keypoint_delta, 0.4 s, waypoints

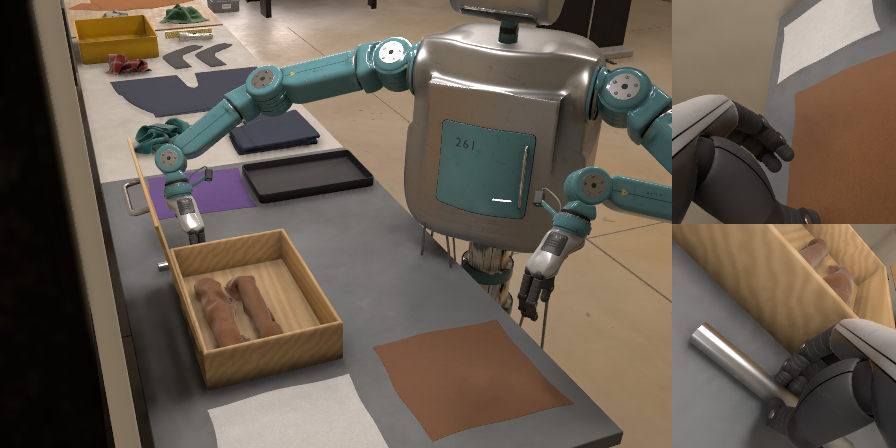R -326 872 1432, 0 100 0, 39 0 -92, 17, tips 17 45 119, 21 74 125, 4 80 124. L 356 744 1054, 0 100 0, 64 0 77, 48, tips 15 -16 125, 21 -78 125, 4 -79 126. Base. Camera 1736, 0 48 87, 100 0 0

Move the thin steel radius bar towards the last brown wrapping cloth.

R500500500506501486493501517t502520492i500479495m500488498 L500500500503500504497500497t500500500i500500500m500500500
